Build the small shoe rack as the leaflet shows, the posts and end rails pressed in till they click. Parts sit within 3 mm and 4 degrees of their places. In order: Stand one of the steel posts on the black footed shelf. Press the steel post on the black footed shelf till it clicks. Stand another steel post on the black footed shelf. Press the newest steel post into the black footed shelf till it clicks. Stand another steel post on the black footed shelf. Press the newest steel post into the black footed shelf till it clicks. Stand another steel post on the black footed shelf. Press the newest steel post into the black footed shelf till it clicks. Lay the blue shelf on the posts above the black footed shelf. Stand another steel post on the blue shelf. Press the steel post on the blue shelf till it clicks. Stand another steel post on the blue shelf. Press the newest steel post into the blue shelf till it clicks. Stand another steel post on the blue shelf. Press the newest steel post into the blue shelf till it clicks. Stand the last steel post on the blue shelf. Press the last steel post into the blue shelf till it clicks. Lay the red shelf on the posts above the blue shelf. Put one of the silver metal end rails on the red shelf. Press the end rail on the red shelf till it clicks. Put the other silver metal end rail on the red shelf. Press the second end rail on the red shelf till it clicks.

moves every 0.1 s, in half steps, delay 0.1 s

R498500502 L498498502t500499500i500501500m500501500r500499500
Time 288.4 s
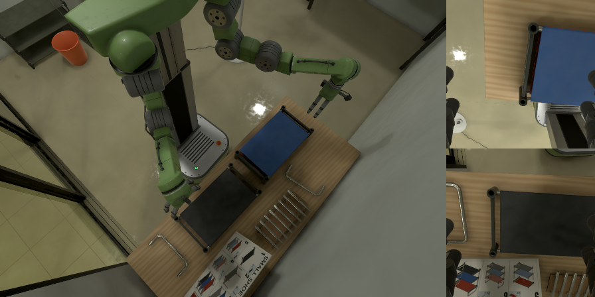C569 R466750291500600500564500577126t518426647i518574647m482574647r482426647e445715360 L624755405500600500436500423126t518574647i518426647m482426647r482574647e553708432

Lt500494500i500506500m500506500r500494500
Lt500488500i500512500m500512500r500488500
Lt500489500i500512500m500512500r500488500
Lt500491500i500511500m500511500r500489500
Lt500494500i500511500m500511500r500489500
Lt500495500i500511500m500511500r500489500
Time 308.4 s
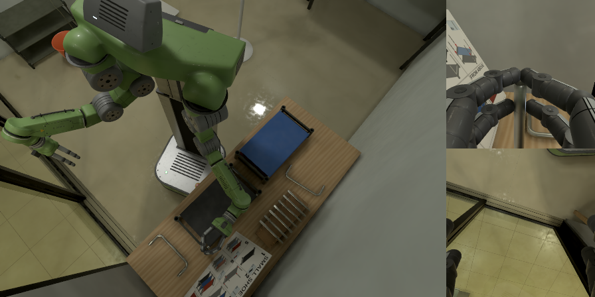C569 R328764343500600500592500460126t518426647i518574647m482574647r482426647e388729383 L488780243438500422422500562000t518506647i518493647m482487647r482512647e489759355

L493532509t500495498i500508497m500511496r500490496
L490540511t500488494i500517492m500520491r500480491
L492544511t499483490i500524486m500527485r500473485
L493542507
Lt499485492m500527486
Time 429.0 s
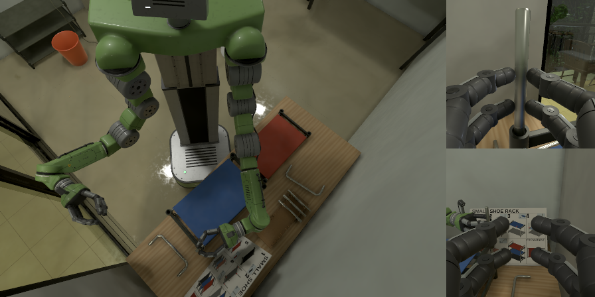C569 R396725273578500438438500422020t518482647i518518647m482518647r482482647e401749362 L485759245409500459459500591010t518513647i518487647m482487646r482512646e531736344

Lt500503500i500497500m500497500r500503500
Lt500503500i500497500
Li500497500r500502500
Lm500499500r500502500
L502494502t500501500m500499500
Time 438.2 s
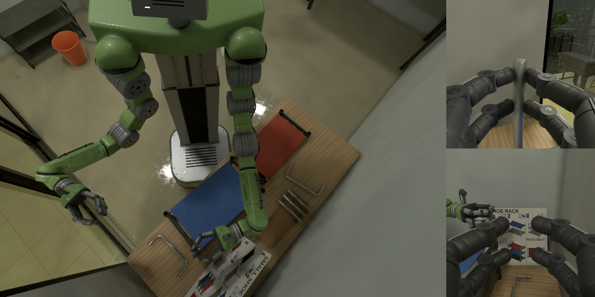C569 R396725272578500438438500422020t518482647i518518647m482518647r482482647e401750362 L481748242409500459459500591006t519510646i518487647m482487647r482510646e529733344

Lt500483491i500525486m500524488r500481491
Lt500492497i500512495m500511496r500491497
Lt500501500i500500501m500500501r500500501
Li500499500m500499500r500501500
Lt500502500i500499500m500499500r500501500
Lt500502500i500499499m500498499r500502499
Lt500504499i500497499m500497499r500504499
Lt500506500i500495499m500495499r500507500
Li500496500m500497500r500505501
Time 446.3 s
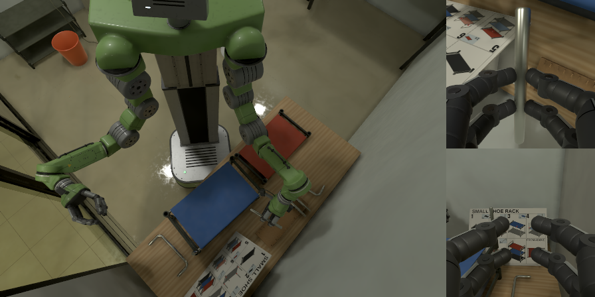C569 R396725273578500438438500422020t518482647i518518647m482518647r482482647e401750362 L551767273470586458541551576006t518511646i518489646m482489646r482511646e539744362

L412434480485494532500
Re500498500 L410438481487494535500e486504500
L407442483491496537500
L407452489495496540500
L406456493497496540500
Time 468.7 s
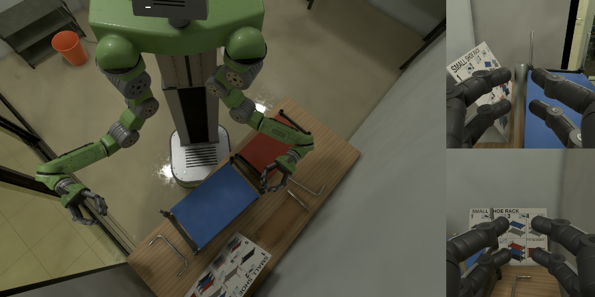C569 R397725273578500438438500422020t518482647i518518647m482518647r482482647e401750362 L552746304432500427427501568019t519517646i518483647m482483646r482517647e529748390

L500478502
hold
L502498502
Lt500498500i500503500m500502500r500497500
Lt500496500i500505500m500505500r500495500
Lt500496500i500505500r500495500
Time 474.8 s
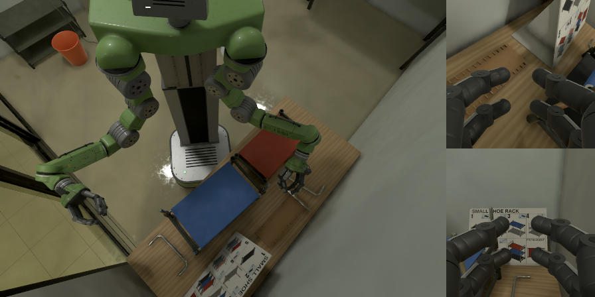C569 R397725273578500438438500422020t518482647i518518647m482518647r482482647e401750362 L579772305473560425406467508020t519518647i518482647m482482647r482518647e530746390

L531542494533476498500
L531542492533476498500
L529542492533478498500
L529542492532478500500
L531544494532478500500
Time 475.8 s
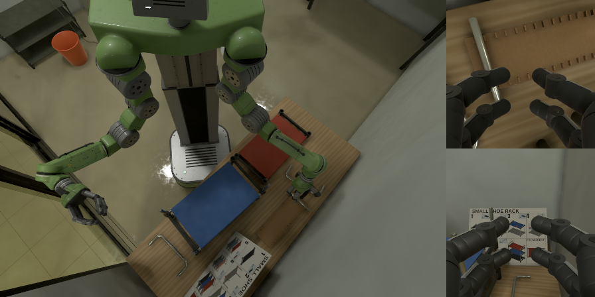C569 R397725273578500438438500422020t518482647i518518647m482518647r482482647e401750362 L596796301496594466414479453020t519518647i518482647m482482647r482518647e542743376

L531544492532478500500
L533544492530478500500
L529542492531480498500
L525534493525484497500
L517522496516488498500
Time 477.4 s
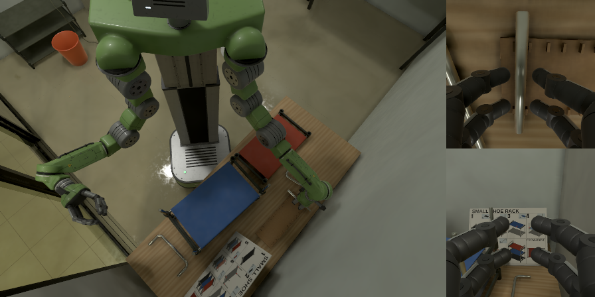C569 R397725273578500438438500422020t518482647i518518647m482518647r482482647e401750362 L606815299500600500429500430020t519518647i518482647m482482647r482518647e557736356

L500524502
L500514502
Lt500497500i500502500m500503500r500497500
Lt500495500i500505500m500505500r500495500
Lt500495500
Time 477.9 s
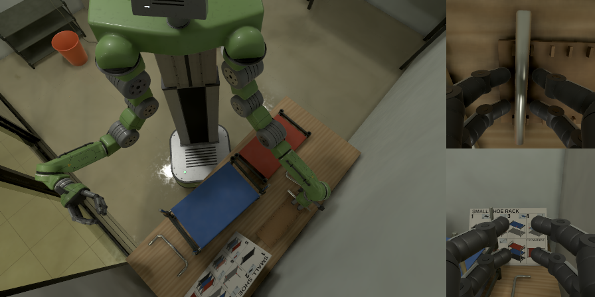C569 R396725273578500438438500422020t518482647i518518647m482518647r482482647e401750362 L606819299500600500429500430020t519518647i518482646m482482646r482518646e557737355

Lt500495500i500505500m500504500r500495500
Lt500495500i500505500m500504500r500496500
Lt499500500i500501500m500499500r500499500
Lt500494497i500509496m500509496r500491496
L497512506t500488494i500518492m500518492r500482492
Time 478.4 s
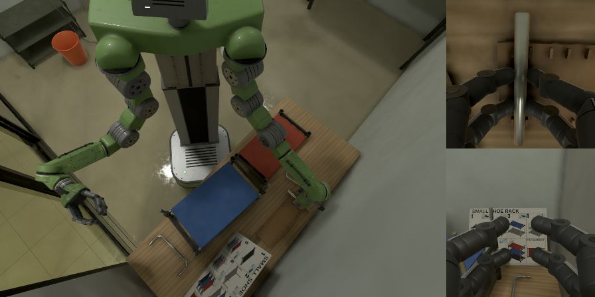C569 R396725273578500438438500422020t518482647i518518647m482518647r482482647e401750362 L607819299500600499429500430010t518513647i518487647m482487646r482513646e557737355

L497508506t500482491i500525487m500525487r500475487
L497492506m500524488r500477488
L497472506
L500448502i500523488
L500434502
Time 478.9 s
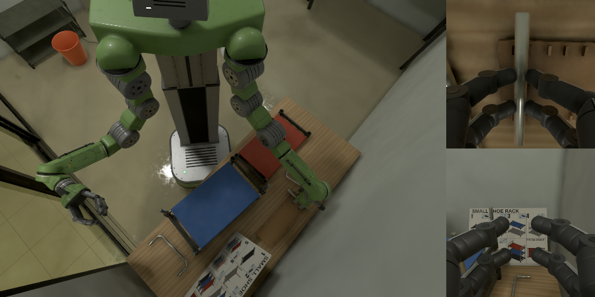C569 R397725272578500438438500422020t518482647i518518647m482518647r482482647e401750362 L606817299500600500429500430006t518511646i518489645m482489645r482511645e557736356

L500438502
L500454502
L500476502
hold
L500498502
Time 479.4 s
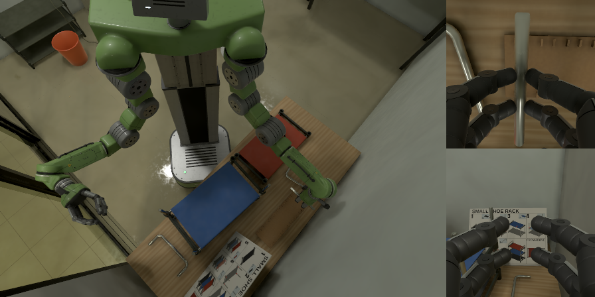C569 R397725273578500438438500422020t518482647i518518647m482518647r482482647e401750362 L606804299500600500429500430006t518511646i518489645m482489645r482511645e556733357

hold
B500500501
B494503507
B484508520
B471513535
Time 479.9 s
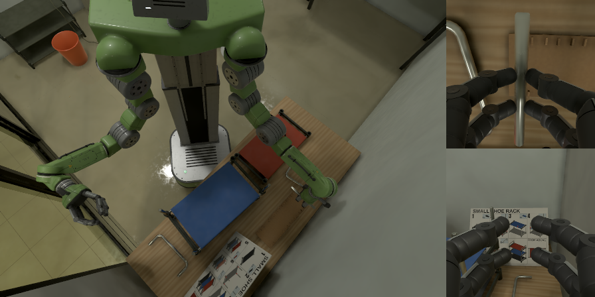C569 R398725272579500438438500421020t518482647i518518647m482518647r482482647e401750362 L607804301500600500429500429006t518511646i518489645m482489645r482511645e556733359

B460517548
B450520558
B444523565
B440524571
B439524572
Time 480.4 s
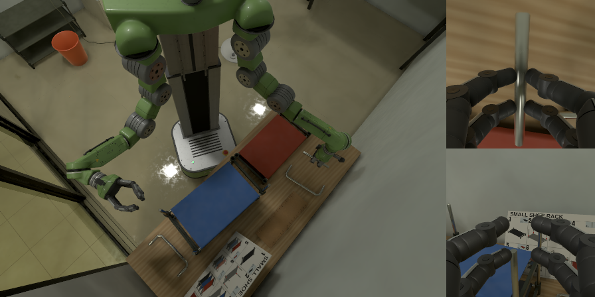C569 R429725285588500453453500412020t518482647i518518647m482518647r482482647e417750373 L630804350500600500443500418006t518511646i518489645m482489645r482511645e569733398

B441523570
B445521565
B452519557
L496498497 B461516546
B472512534
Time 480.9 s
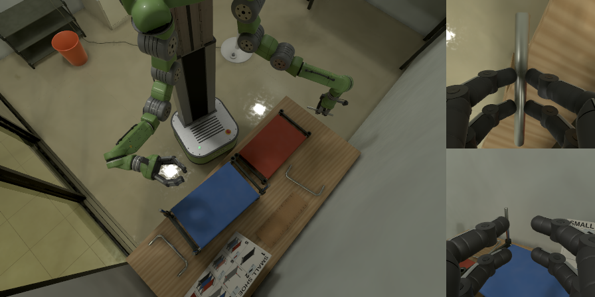C569 R470725312597500478478499403020t518482647i518518647m482518647r482482647e434750392 L647804427500600499466499406006t518511646i518489645m482489645r482511645e576733452

B484507520
hold
hold
hold
hold
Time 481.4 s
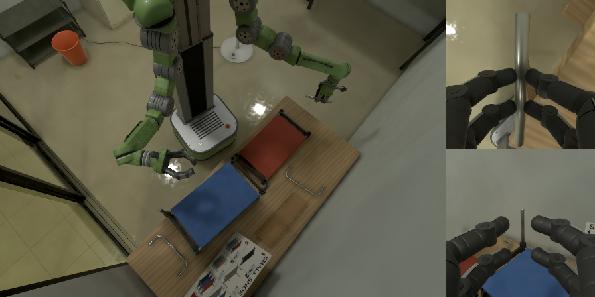C569 R476725317598500482482500402020t518482647i518518647m482518647r482482647e437750397 L648804440500600500471500404006t518511646i518489645m482489645r482511645e576733468

hold
hold
hold
hold
hold
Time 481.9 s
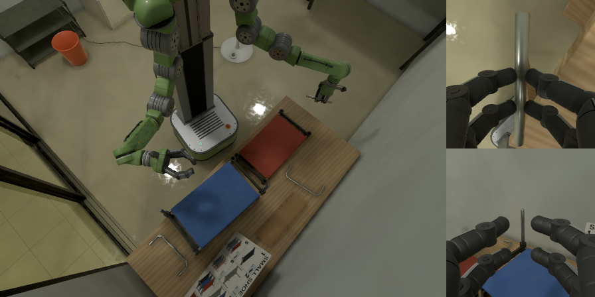C569 R476725318598500482482500402020t518482647i518518647m482518647r482482647e437750398 L648804441500600500471500404006t518511646i518489645m482489645r482511645e576733468

hold
L481492489494508501500
L465486479486518502500
L450482469480524501500
L443480460477528503500
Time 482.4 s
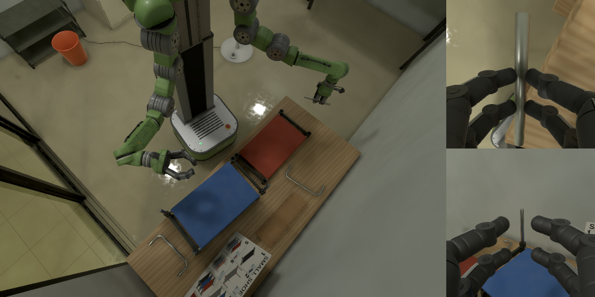C569 R476725317598500482482500402020t518482647i518518647m482518647r482482647e437750398 L643802437499600494463494407006t518511646i518489645m482489645r482511645e573734468

L438480455477530503500
L440478455475532503500
L439478457475532505500
L439478457475530505500
L437480457473530502500
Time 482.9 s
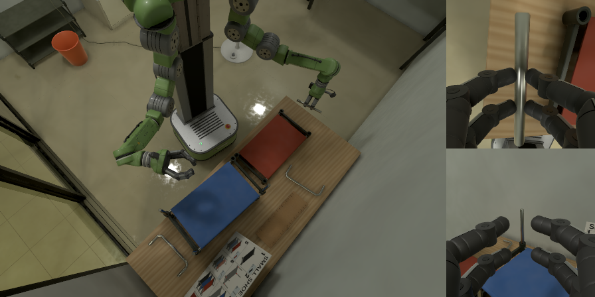C569 R476725317598500482482500402020t518482647i518518647m482518647r482482647e437750397 L629797426494597476442477422006t518511646i518489645m482489645r482511645e562736471

L437478457473530502500
L437478457473530502500
L438476455474530500500e473510506
L438476455474530500500e475512507
L438474455474530500500e477508505
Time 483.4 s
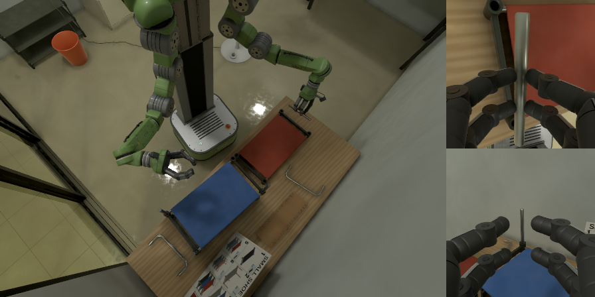C569 R476725317598500482482500402020t518482647i518518647m482518647r482482647e437750397 L611791412483588456423460450006t518511646i518489645m482489645r482511645e553738473

L438474455472528500500m499522489e479504505
L436474455472528500500e479506505
Re500500500 L435474457472528500500e481510503
L436472455472528500500
L436470455472528500500
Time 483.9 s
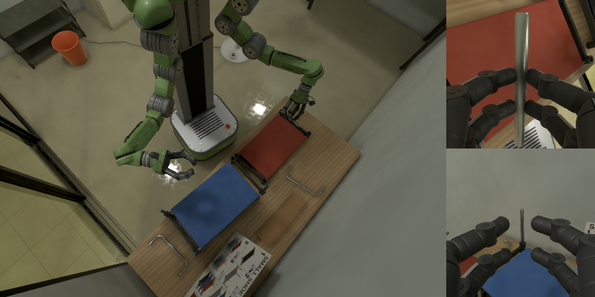C569 R476725317598500482482500402020t518482647i518518647m482518647r482482647e437750397 L595785401472577443414453479006t518511646i518489645m482489645r482511645e546740475

L436470455470526500500
L436470453470526500500
L434470454470526500500
L434466453470526498500
L434468453470526498500
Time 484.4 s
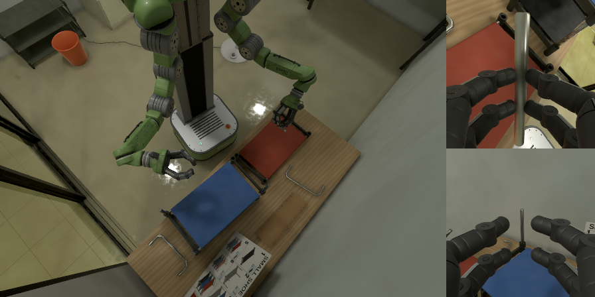C569 R476725317598500482482500402020t518482647i518518647m482518647r482482647e437750397 L576776387456560433413454516006t518511646i518489645m482489645r482511645e542741475

L434468453470526500500
L434466451468524500500
L434464451468524500500
L434464451467522502500
L434464451467522502500
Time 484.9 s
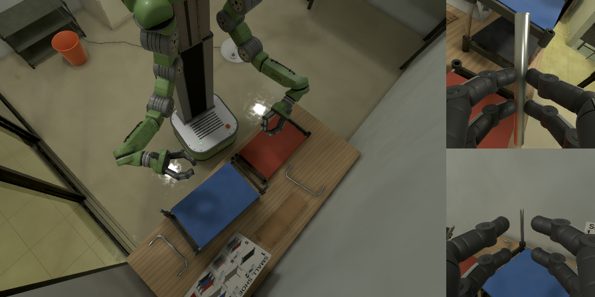C569 R476725317598500482482500402020t518482647i518518647m482518647r482482647e437750397 L558766373441542430419465547006t518511646i518489645m482489645r482511645e541743472

L432466450467522502500
L432464448467522502500
L433462446467520504500
L431460444465520503500
L431462444465518503500
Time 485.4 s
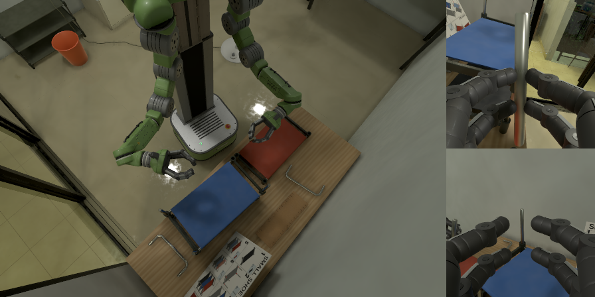C569 R476725317598500482482500402020t518482647i518518647m482518647r482482647e437750397 L540756358427520434431480570006t518511646i518489645m482489645r482511645e543744465

L431462444465518505500
L431468446467518506500
L440490453475512503500
L454512465486506502500
L476514485
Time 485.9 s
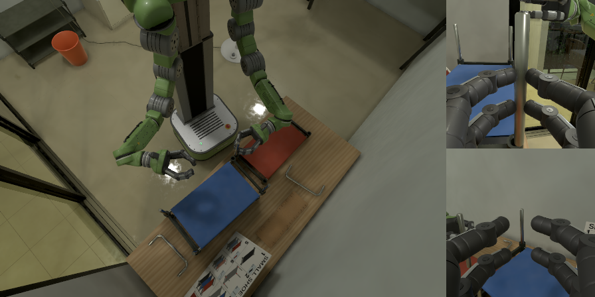C569 R476725317598500482482500402020t518482647i518518647m482518647r482482647e437750397 L522750344418501443443499582006t518511646i518489645m482489645r482511645e543744452

hold
L501500504500500500500
hold
hold
L502508498
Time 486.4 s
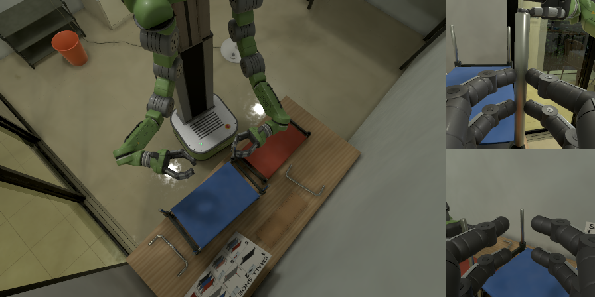C569 R476725317598500482482500402020t518482647i518518647m482518647r482482647e437750397 L520751343418500443443500582006t518511646i518489645m482489645r482511645e543744450

L503516496498500500500
L502520498
L502520502
L501520504
L499518504t500488495i499518492m499517493r499482492
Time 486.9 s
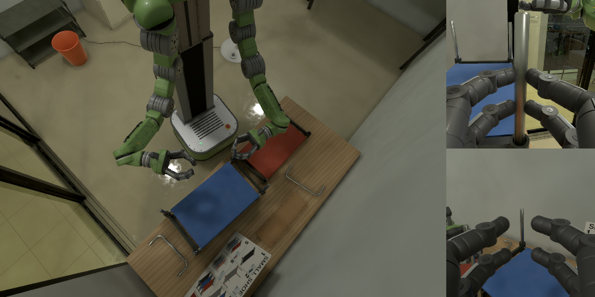C569 R476725317598500482482500402020t518482647i518518647m482518647r482482647e437750397 L521756342418500443443500582006t518511646i518489645m482489645r482511645e544744448

L500510502t500496499i500506498m500506498r500494498
Lt500501500i500499500m500499500r500501500
Li500499500r500501500
Lt500502500i500498500m500498500r500501500
Lt500502500i500498500m500498500r500502500
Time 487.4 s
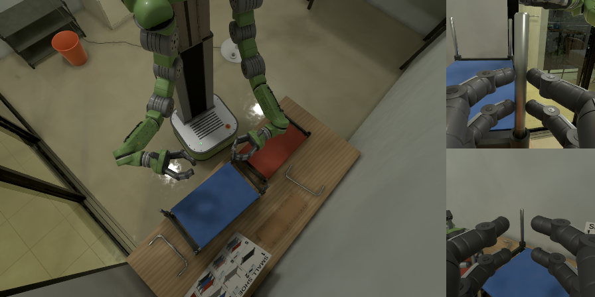C569 R476725317598500482482500402020t518482647i518518647m482518647r482482647e437750397 L521758342418500443443501582009t518513646i518487646m482487646r482513646e544745448

hold
Lr500501499
Lt500502500i500498500m500499500r500502500
Lt500502500m500498500
L501496504m500498501r500502501
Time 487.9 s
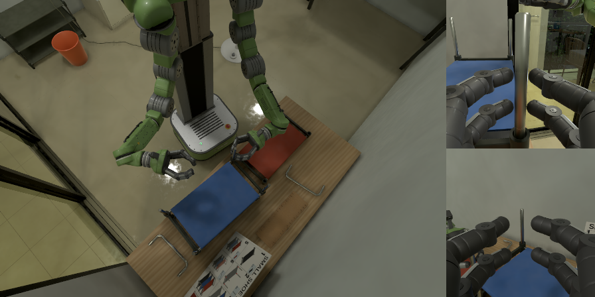C569 R476725317598500482482500402020t518482647i518518647m482518647r482482647e437750397 L521758342418500443443501582014t518515646i518485646m482485646r482515646e544745448

L499480504t500501501i500498501r500502501
L500460502m500499501
L498440500t500501500i500499500m500499500
L498434502
L498444502
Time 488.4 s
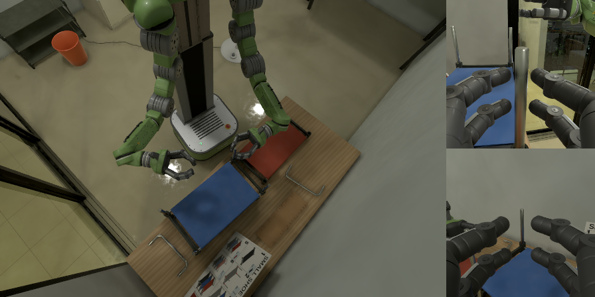C569 R476725317598500482482500402020t518482647i518518647m482518647r482482647e437750397 L520749342418500443443501582018t518517647i518483647m482483647r482517647e543744449

L500458502
L500476502
hold
hold
Lt500498500i500502500m500503500r500497500
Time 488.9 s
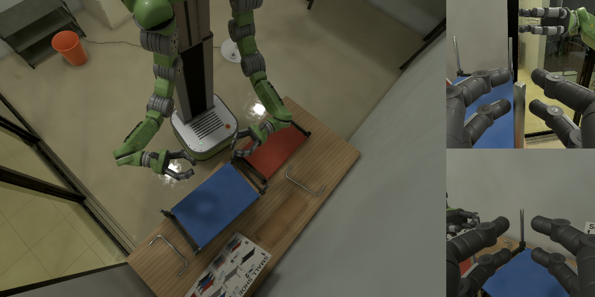C569 R476725317598500482482500402020t518482647i518518647m482518647r482482647e437750397 L520742342418500443443500582019t518517646i518483646m482482647r482517647e543742449

Lt500495500i500504500m500505500r500495500
Lr500495500
Lt500495500i500504500m500505500r500495500
Lt500495500i500504500m500505500r500495500
Li500504500m500500499r500500499
